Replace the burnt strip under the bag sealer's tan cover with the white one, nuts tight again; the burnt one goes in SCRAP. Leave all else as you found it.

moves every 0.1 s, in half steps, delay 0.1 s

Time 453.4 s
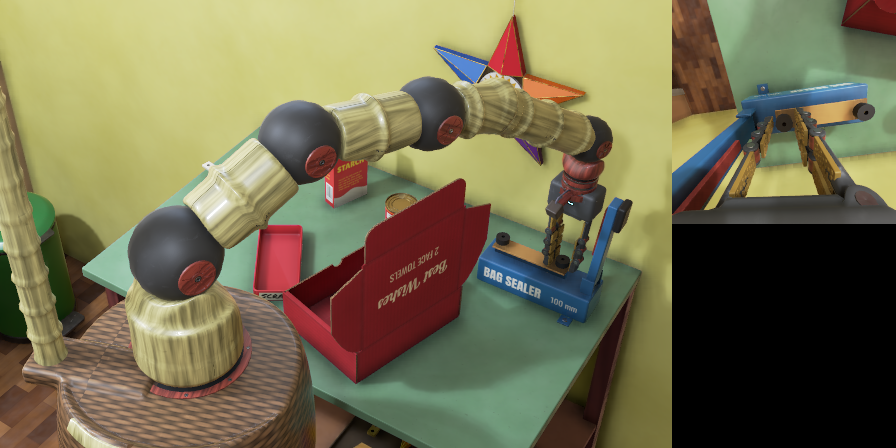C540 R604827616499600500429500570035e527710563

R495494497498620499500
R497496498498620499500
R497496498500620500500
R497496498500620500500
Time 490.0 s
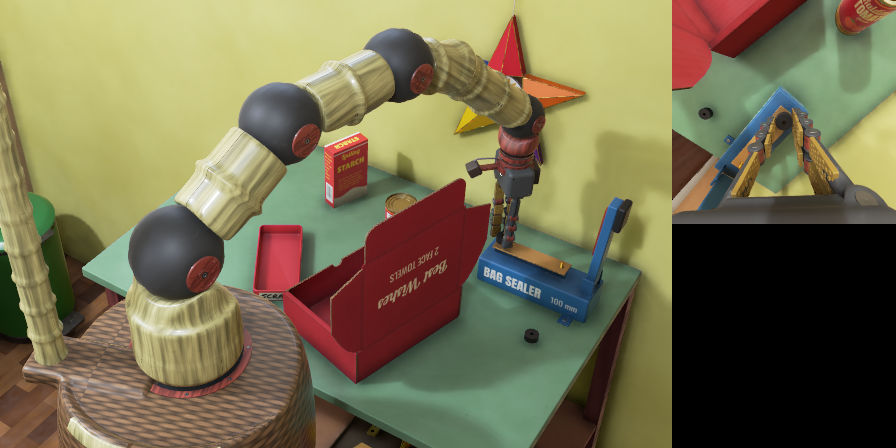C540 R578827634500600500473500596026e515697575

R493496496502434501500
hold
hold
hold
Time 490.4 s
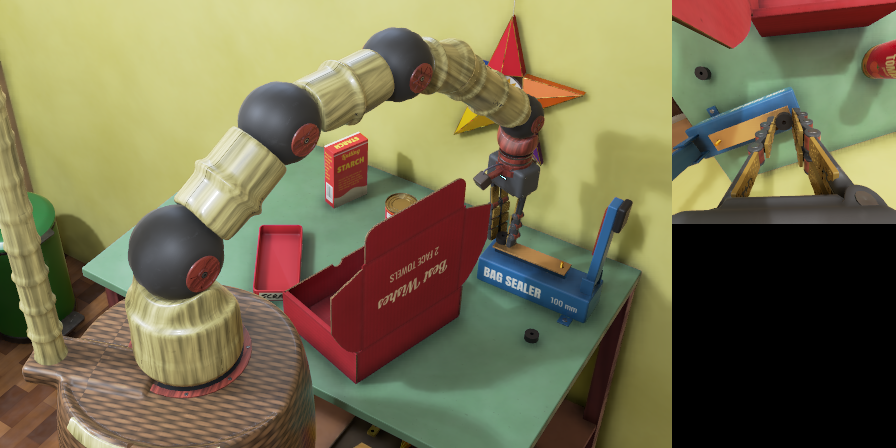C540 R578827634501600500438500579026e515696575

R491496495
R491496495501500503510
R490496494501500503509
hold
R491496492501504503500
R491496492501512503500
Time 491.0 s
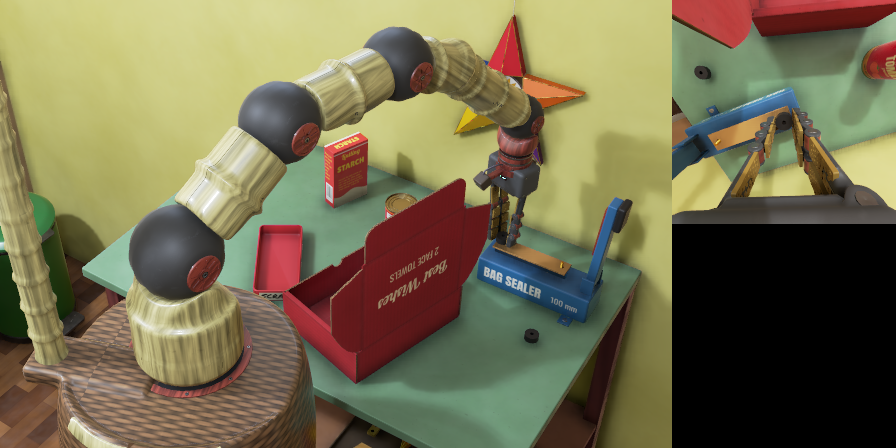C540 R578827634500600500438500578028e515696575

R497494498500546500500
R500496500500582500500
R500498500497606501500
R499498497497616501500
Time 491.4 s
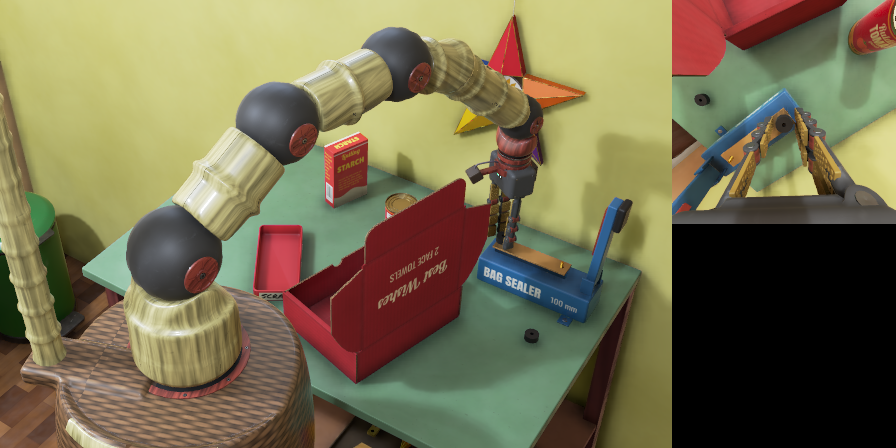C540 R577827634500600501472499596035e515696575

R497496498498620499500
R497494498500620500500
R497494498500620500500
R498496496498620499500
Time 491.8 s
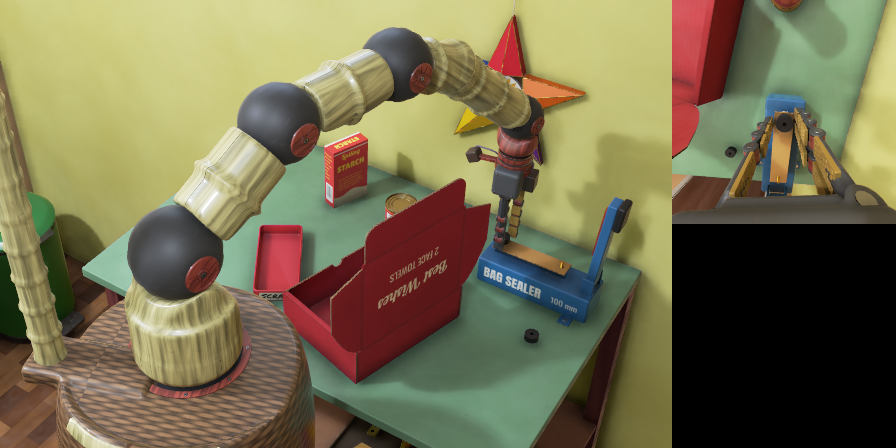C540 R577827634499600500552500586035e515696575

R497496498498620499500
R497496498498620499500
R497496498498620499500
R497496498497618501500
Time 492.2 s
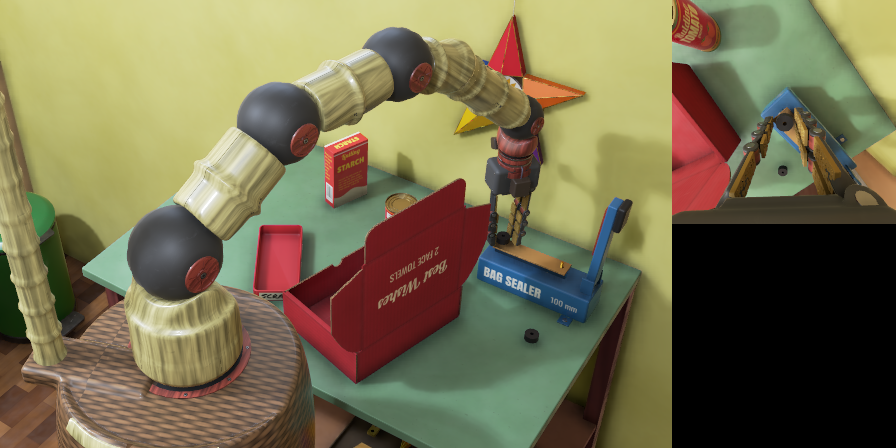C540 R578827634500600500598500519035e515696575

R497496498500614500500
R498496499500602500484
R497494498500564500500
hold
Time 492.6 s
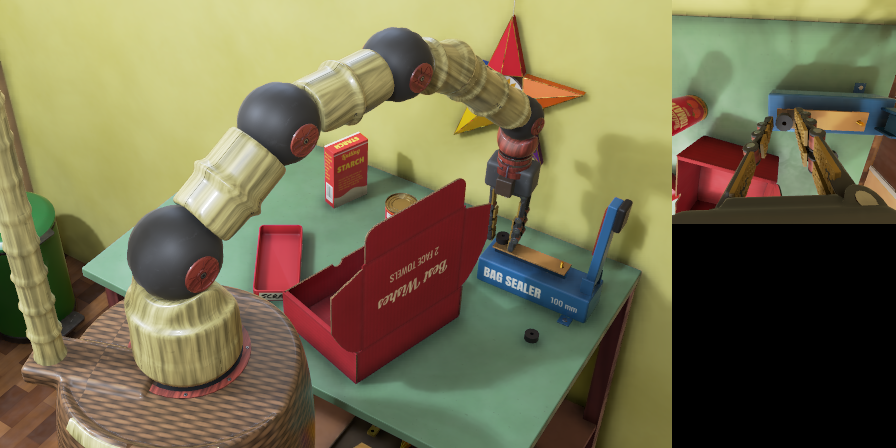C540 R577827634499600501585501447035e515696575

R497496498
R498496499500492500500
R497496498500458500500
R497496498501420498500
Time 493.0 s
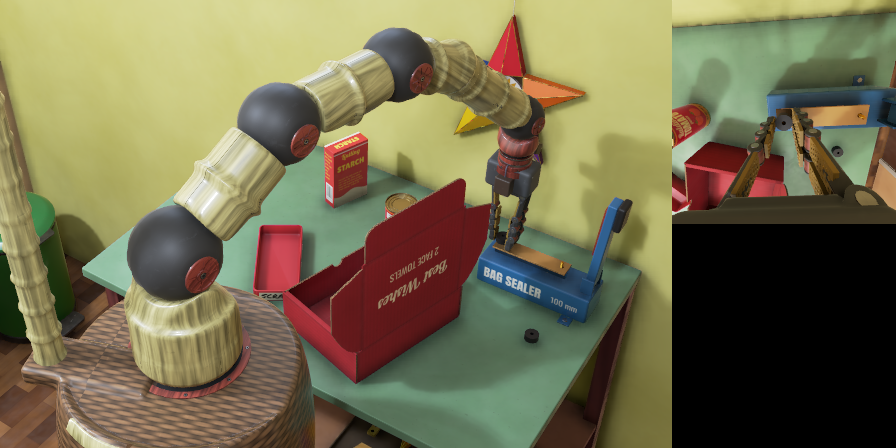C540 R578827634499600500585501447027e515696575

R497496498503394499491
R496496500503384499500
R496496500503380499500
R496496500502380501500
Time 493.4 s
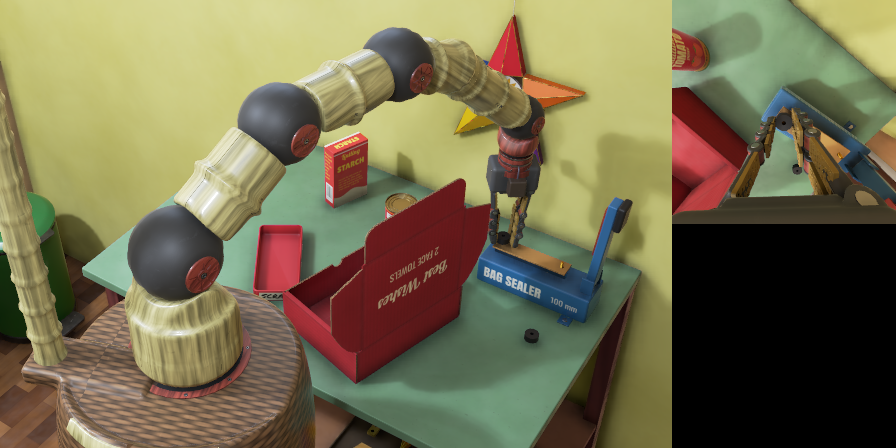C540 R578827634500600500598500517026e515696575

R494496499502380501500
R494496499504380500500
R494496499503380502500
R492496498503380502500
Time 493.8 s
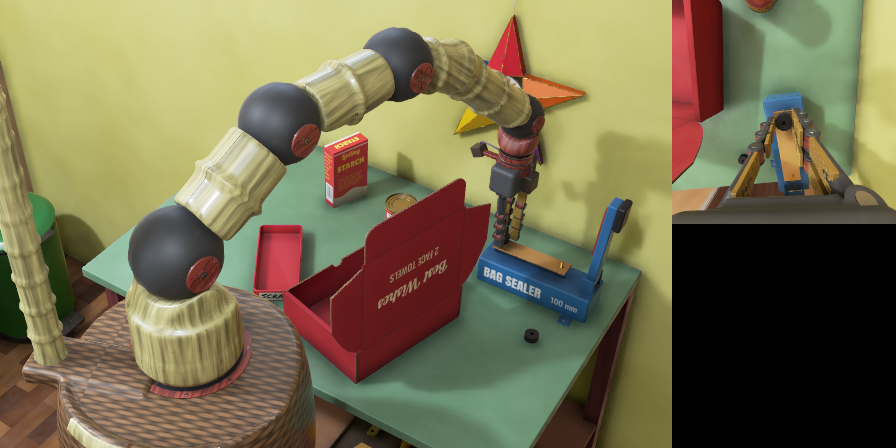C540 R578827634500600500544500590026e515696575

R492496498503380502500
R492496498503380502500
R493496496503386502500
R493496496503398502500
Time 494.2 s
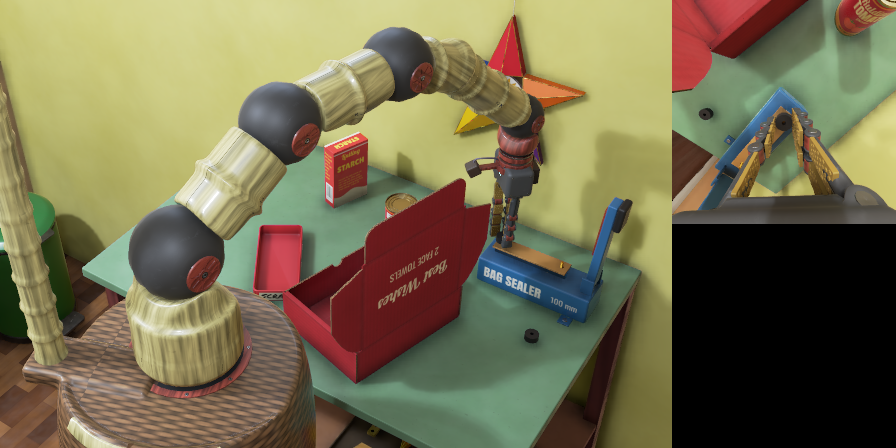C540 R578827634500600500473500596026e515696575

R493496496503434502500
hold
R493496496501496503500
hold
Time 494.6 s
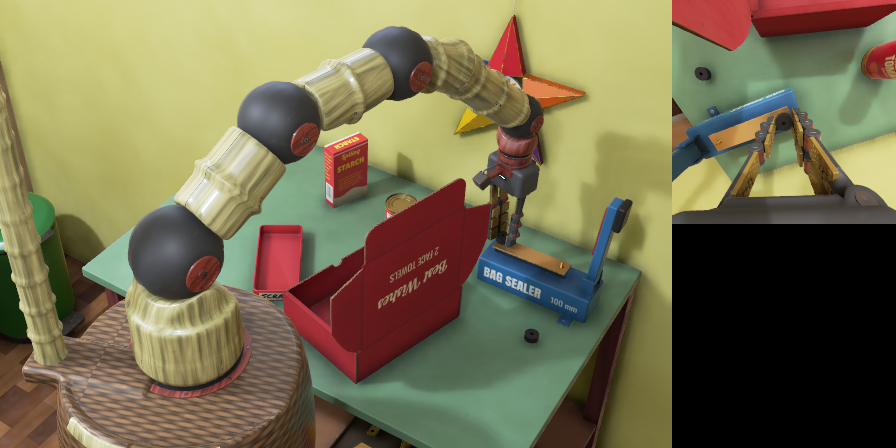C540 R578827634501600500438500579026e515696575

hold
R497496498500500500500
hold
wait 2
R497496498500500500500
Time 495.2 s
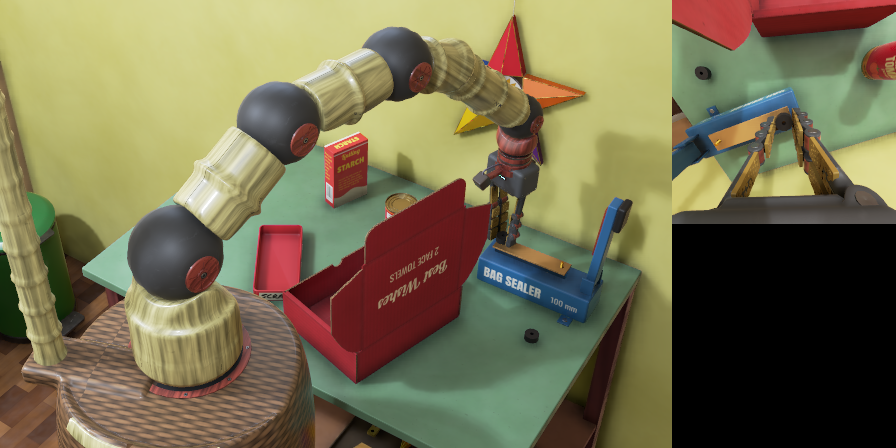C540 R578827634501600500438500578026e515696575

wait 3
R495496497502500501510
R494496494501500503509
R494496494501504503500
R494496494501512503500
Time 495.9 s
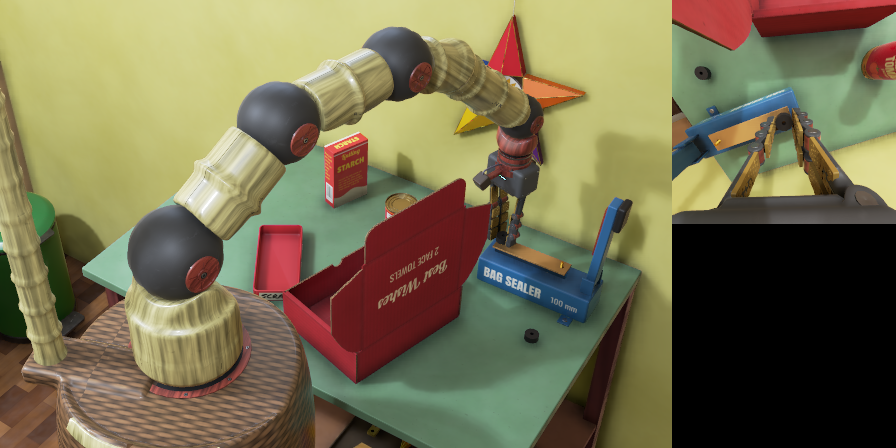C540 R578827634500600500438500578026e515696575

R493496496499544502500
R497496498500580500500
R498496499498606499500
R499496497498616499500
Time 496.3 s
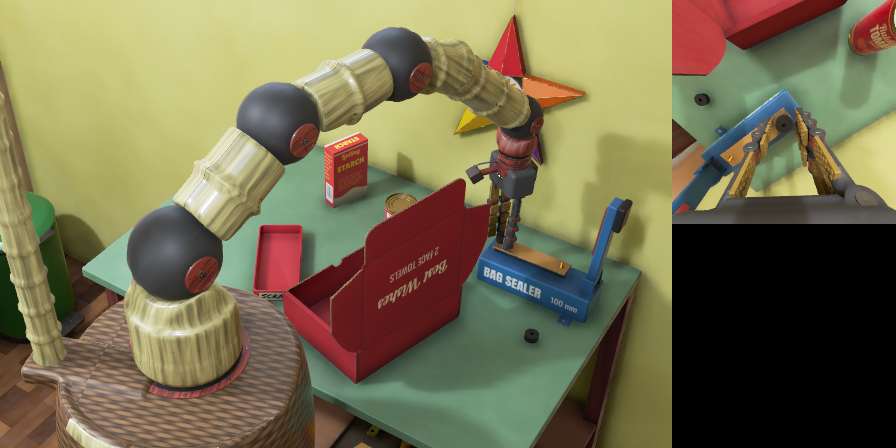C540 R577827634500600500472499596035e515696575

R498496499499620502500
R497496498499620502500
R497494498498620499500
R497494498498620499500
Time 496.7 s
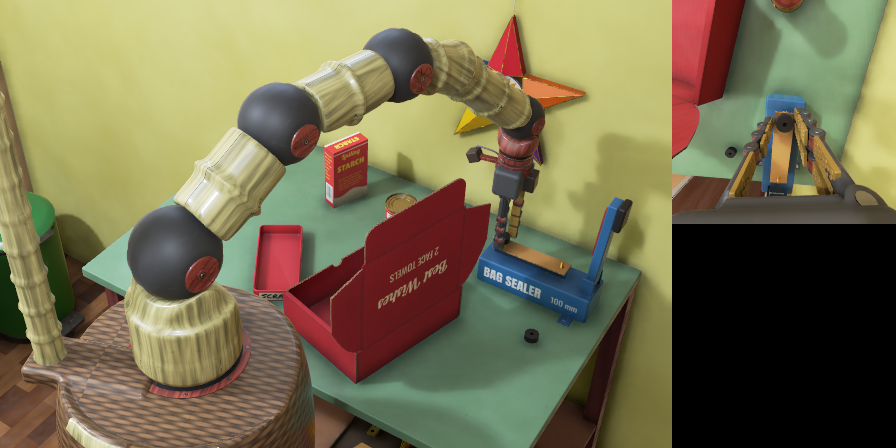C540 R577827634499600500552500586035e515696575

R497496498498620499500
R497496498498620499500
R498496499498620499500
R498496499500620500500
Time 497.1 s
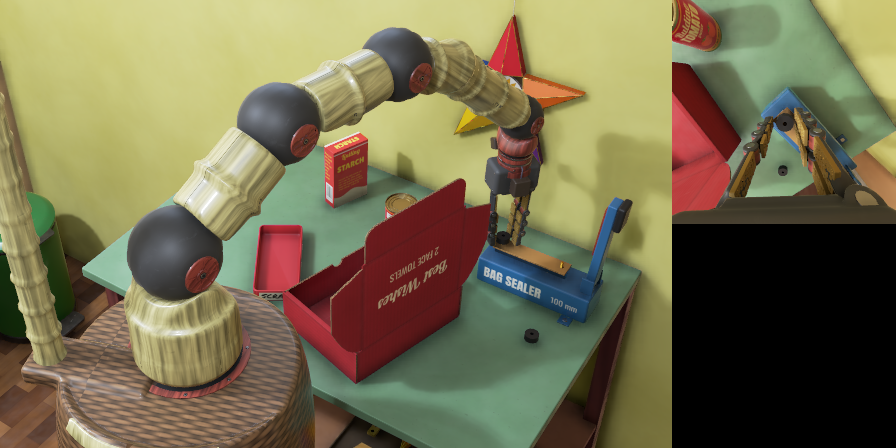C540 R577827634500600500598500519035e515696575

R498496496500614500500
R498494496498602499484
R497494498498564499500
hold
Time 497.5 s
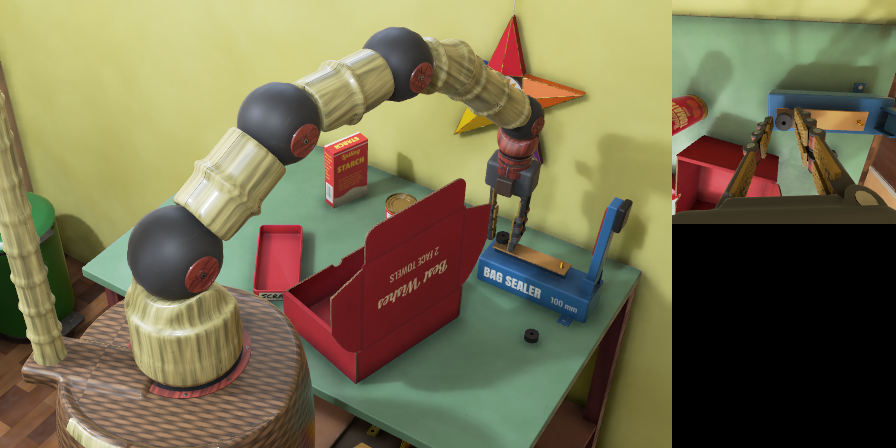C540 R578827634500600500585500447035e515696575

hold
R497496498500490500500
R497496498502458501500
R497496498502420501500
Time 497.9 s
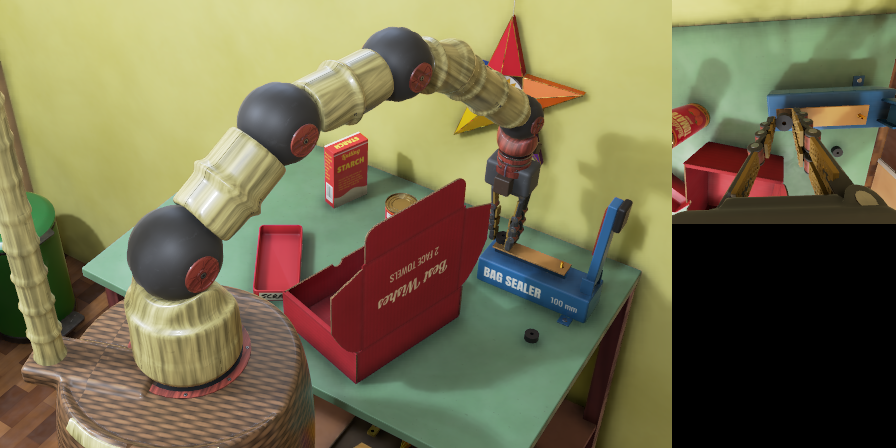C540 R577827634500600500585500447026e515696575

R497496498503394499500
R497496498503384499492
R497496498502380501500
R496496500502380501500
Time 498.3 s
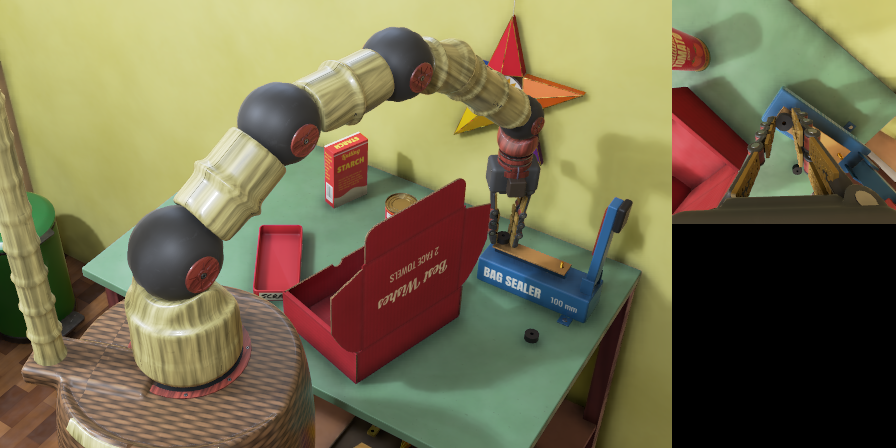C540 R578827634500600500598500517026e515696575

R496494500502380501500
R494494499502380501500
R494492499503380502500
R494492499503380502500
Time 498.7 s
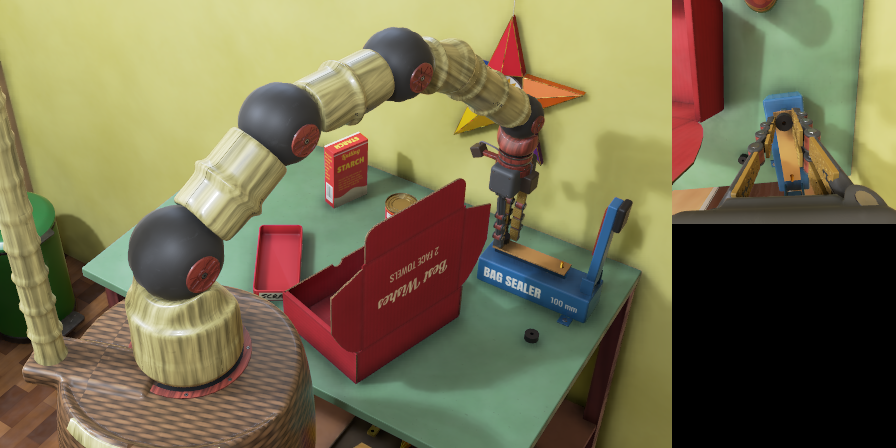C540 R578827634500600499553500585026e515696575

R494490499503380502500
R492488498503380502500
R492488498503386502500
R493488496503398502500
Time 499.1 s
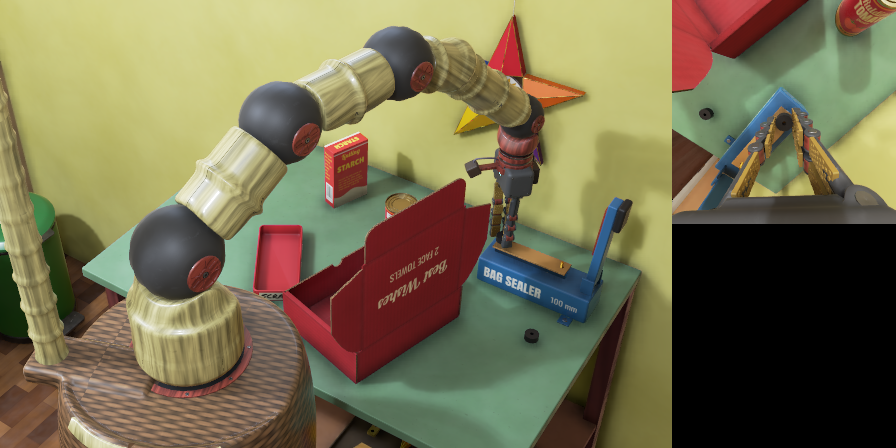C540 R578827634500600499473501596026e515696575

R493488496503434502500
hold
hold
hold
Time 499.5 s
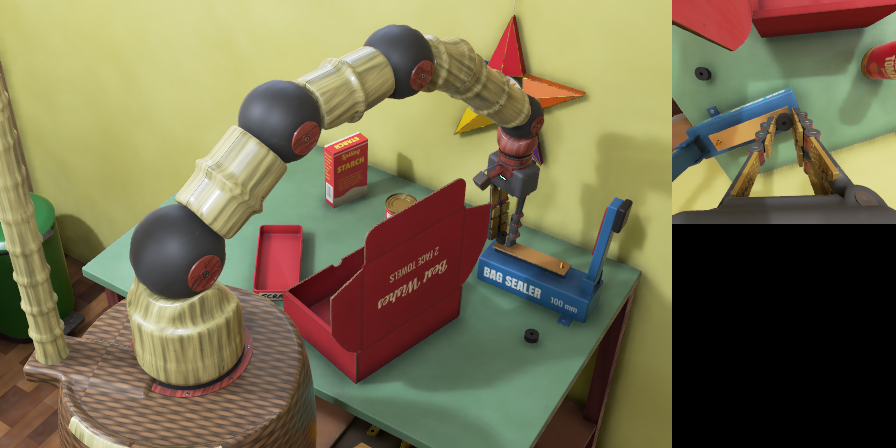C540 R578827634500600500438500579026e515695575

R493490496499500502510
R493492496
R493494496501502503500
R493496496501512503500
R495496497499546502500
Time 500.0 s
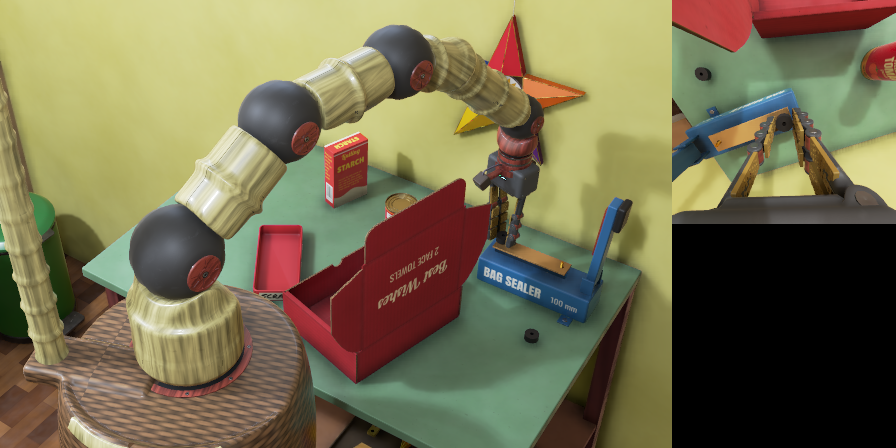C540 R577827634500600501438499579030e515695575

R500498500497582501500
R500500500497608501500
R498500499498616499500
R498496499498620499500
